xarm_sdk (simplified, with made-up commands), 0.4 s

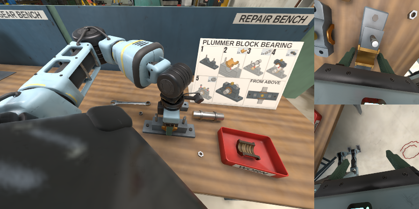R 310 -381 255, 0 0 -100, 0 -100 0, 110. L 380 191 43, 2 0 -100, -77 -64 -1, 66. Base. Head 46 47. Camera 185 58 404, 47 50 -73, 72 -69 0
right.set_servo_cartesian([309.7, -380.9, 255.1, 180.0, 0.0, 0.0])
right.set_gripper_position(850)
left.set_servo_cartesian([379.7, 191.0, 42.9, -179.2, -1.0, -50.2])
left.set_gripper_position(509)
base.move(0.0, 0.0, 0.0)
head.move(46.3, 46.7)

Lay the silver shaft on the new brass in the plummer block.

left.set_servo_cartesian([379.7, 191.0, 92.5, -179.1, -1.0, -50.2])
base.move(0.1, -0.1, 0.0)
